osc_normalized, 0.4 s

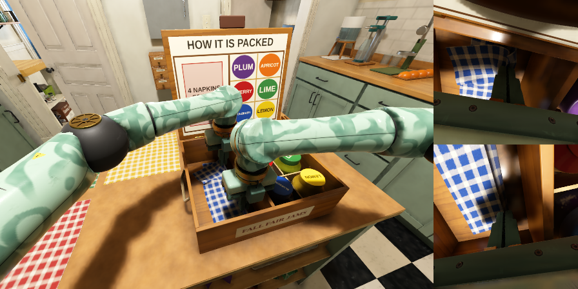R 440 -70 51, 1 0 -100, 27 -96 0, 2. L 604 -21 50, 1 1 -100, 28 -96 -1, 2. Base. Head 0 38. Camera 201 0 435, 79 0 -62, 0 -100 0

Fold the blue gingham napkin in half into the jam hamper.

[-0.001, -0.009, -0.016, 0.000, 0.000, 0.000, 1.00, 0.001, -0.008, -0.017, 0.000, 0.000, 0.000, 1.00, 0.000, 0.000, 0.000, 0.000, 0.000]
